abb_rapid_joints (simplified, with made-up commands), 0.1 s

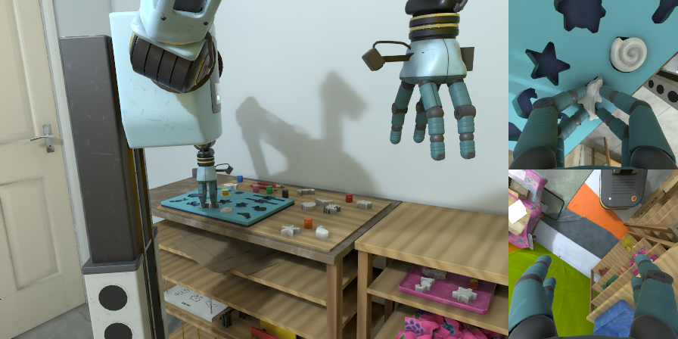R joints -27 122 30 113 117 -78 -54, 412 -292 361, 0 0 -100, 0 100 0, 112, tips 19 -66 131, 19 66 131, -19 66 131, -19 -66 131. L joints 49 122 -128 120 -121 17 -80, 33 495 47, 0 -1 -100, -4 -100 1, 15, tips 18 15 130, 19 -16 131, -19 -14 130, -19 13 130. Torso joints 805. Base. Camera 153 -816 452, 3 97 -22, 100 -4 -4
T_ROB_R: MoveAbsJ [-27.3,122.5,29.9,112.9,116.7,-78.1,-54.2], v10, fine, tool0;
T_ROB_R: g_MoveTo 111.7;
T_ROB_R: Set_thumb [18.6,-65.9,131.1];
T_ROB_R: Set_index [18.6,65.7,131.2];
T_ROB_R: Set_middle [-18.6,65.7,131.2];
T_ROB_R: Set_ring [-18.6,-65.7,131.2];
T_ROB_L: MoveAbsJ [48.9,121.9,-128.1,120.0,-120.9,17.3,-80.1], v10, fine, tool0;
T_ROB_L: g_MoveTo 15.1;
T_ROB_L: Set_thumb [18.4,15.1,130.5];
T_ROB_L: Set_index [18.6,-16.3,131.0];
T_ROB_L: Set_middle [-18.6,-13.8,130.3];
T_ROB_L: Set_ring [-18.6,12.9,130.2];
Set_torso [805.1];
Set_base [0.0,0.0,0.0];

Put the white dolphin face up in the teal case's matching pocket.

T_ROB_L: MoveAbsJ [50.1,121.1,-129.4,119.1,-121.8,17.3,-79.2], v60, fine, tool0;
T_ROB_L: g_MoveTo 16.6;
T_ROB_L: Set_thumb [18.4,17.1,130.5];
T_ROB_L: Set_index [18.6,-18.3,131.0];
T_ROB_L: Set_middle [-18.6,-15.8,130.3];
T_ROB_L: Set_ring [-18.6,14.9,130.2];
Set_base [-0.1,-0.2,0.0];
